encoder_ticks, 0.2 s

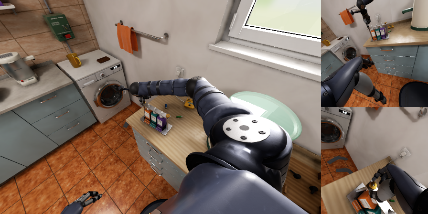R joints 64 45 -82 73 37 -75 96, 632 -394 174, 0 0 -100, 55 -83 0, 17, tips 12 24 124, 18 67 126, 7 45 69, -10 42 62, -22 41 56. L joints -21 14 -1 125 53 -79 -33, 304 120 145, -18 -29 -94, -66 74 -10, 96, tips 15 12 123, 21 -106 124, 4 -106 125, -13 -107 122, -28 -104 102. Torso joints 926. Base. Head -44 47. Camera 108 -55 777, 49 -47 -73, -69 -72 0
2771,2560,1113,2883,2467,1199,3143,17,12,24,124,18,67,126,7,45,69,-10,42,62,-22,41,56,1814,2211,2038,3472,2652,1151,1676,96,15,12,123,21,-106,124,4,-106,125,-13,-107,122,-28,-104,102,926,0,0,2048,1548,2583

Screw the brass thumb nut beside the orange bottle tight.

2771,2560,1113,2883,2467,1199,3143,8,-2,31,124,31,60,126,7,45,69,-10,42,62,-21,41,55,1814,2211,2038,3472,2652,1151,1676,96,15,12,123,21,-106,124,4,-106,125,-13,-107,122,-28,-104,102,926,0,0,2048,1549,2583
